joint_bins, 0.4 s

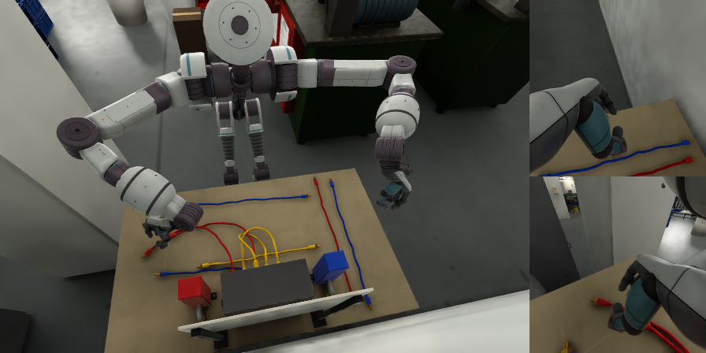R joints 132 54 -123 110 -106 110 27, 640 -445 50, 32 -40 -86, -77 -64 1, 16, tips 24 32 133, 25 84 135, 9 54 93. L joints 146 76 -114 112 -110 79 -37, 732 474 200, 49 -36 -80, 0 -91 41, 16, tips 24 -32 134, 25 -84 135, 9 -55 93. Torso joints 390. Base. Camera 1072 -98 1069, -54 13 -83, 19 98 3

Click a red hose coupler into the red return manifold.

127 128 127 125 125 126 124 36 128 128 128 128 128 128 128 128 128 128 128 128 128 128 128 128 36 128 128 128 128 128 128 128 128 128 128 128 128 128
